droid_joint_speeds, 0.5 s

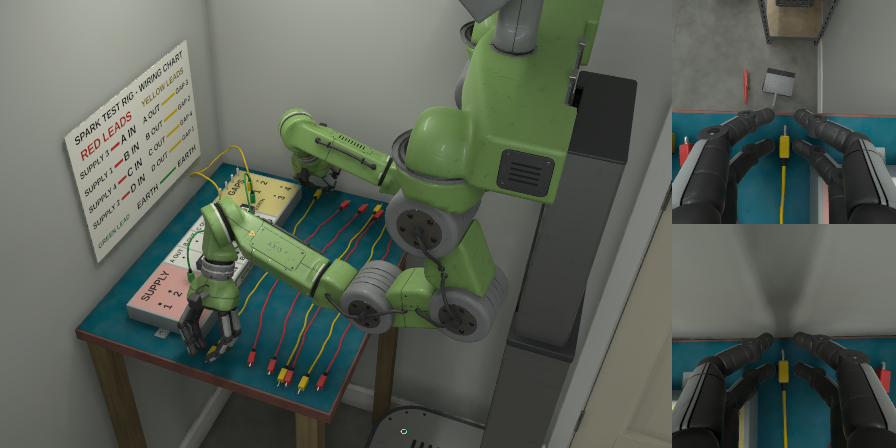R joints -2 -24 72 59 18 -134 -138, 464 -310 38, -1 -50 -87, -100 0 1, 18, tips 18 -17 147, 18 17 147, -18 17 147, -18 -17 146. L joints -7 -27 79 52 23 -136 -130, 463 266 36, -1 45 -89, 100 0 -1, 19, tips 18 18 146, 18 -17 147, -18 -17 146, -18 17 147. Torso joints 705. Base. Camera -68 1014 1092, 27 -72 -64, -93 -36 2

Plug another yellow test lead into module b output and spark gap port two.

[-0.09, -0.12, -0.01, 0.07, -0.10, 0.02, 0.07, 0.86, 0.000, 0.000, 0.000, 0.000, 0.000, 0.000, 0.000, 0.000, 0.000, 0.000, 0.000, 0.000, -0.10, -0.12, -0.01, 0.07, -0.11, 0.02, 0.08, 0.85, 0.000, 0.000, 0.000, 0.000, 0.000, 0.000, 0.000, 0.000, 0.000, 0.000, 0.000, 0.000, 0.000, 0.000, 0.000, 0.000]
